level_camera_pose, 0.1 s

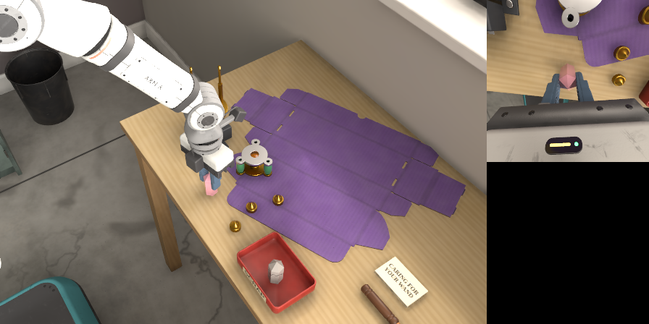R -79 879 653, 1 100 0, 73 0 -68, 25. Camera 926, -1 78 62, 100 1 0
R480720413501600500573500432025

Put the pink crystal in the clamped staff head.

R480711414501600500573499432019
